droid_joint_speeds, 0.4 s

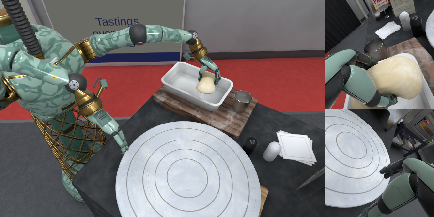R joints 154 -9 34 90 -45 -38 63, 445 3 208, 0 0 -100, 100 0 0, 81, tips 13 -10 103, 18 89 104, 3 90 105. L joints 120 22 -58 61 -97 55 129, 470 469 139, 13 -25 -96, -87 -49 0, 42, tips 12 -10 105, 17 -64 106, 4 -65 106. Torso joints 579. Camera 807 -167 775, -45 48 -75, 73 68 0

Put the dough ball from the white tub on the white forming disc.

[0.00, 0.00, 0.01, -0.01, 0.00, -0.01, 0.00, 0.00, 0.000, 0.000, 0.000, 0.000, 0.000, 0.000, 0.000, 0.000, 0.000, 0.14, -0.48, 0.36, 0.48, 0.19, -0.31, -0.19, 0.66, 0.000, 0.000, 0.000, 0.000, 0.000, 0.000, 0.000, -0.004, 0.001, -0.002]
